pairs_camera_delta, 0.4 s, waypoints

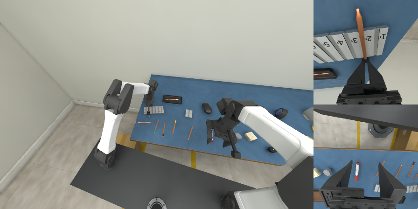R 309 207 544, 0 66 75, -97 -17 15, 75. L -65 8 875, -9 24 97, -100 1 -9, 7. Camera 701, 0 -63 -78

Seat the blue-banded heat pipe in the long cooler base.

R: position x=+0 y=+0 z=+0 rotation rx=+0.1 ry=+0.2 rz=-0.2 | L: position x=-4 y=+0 z=+0 rotation rx=+0.1 ry=-1.1 rz=+0.1 grip=+15
